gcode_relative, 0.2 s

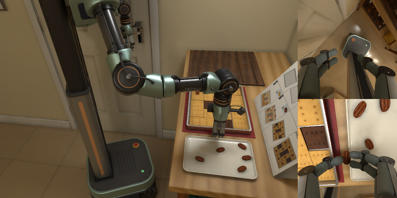R 415 -498 44, 0 -1 -100, -42 -91 1, 12, tips 0 -17 129, 12 13 130, -12 12 130. L 199 244 97, 0 0 -100, 34 -94 0, 45, tips 0 32 145, 12 -30 146, -12 -30 146. Base. Camera 50 -1064 728, 15 77 -62, 97 -23 -6

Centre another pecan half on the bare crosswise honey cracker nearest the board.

T1 G91 G1 X20.4 Y39.8 Z0.1 A0.0 B0.0 C0.0 S10.0
T2 G91 G1 X0.1 Y0.3 Z-0.1 A0.0 B0.0 C0.0 S46.1
